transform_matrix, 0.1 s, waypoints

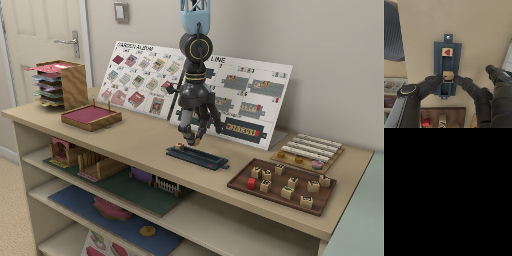R 620 99 873, 3 1 -100, 93 37 3, 20, tips 0 -22 175, 30 94 176, 0 21 178, -30 95 176. Camera 34 -736 1302, 53 77 -37, 83 -56 2
matrix: -0.375 0.927 0.027 0.620 0.927 0.375 0.011 0.099 0.000 0.029 -1.000 0.873; gripper: 0.020; thumb: 0.000 -0.022 0.175; index: 0.030 0.094 0.176; middle: 0.000 0.021 0.178; ring: -0.030 0.095 0.176

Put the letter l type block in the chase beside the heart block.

matrix: -0.359 0.933 0.027 0.606 0.933 0.359 0.010 0.125 0.000 0.029 -1.000 0.866; gripper: 0.006; thumb: 0.000 -0.008 0.170; middle: 0.000 -0.001 0.169
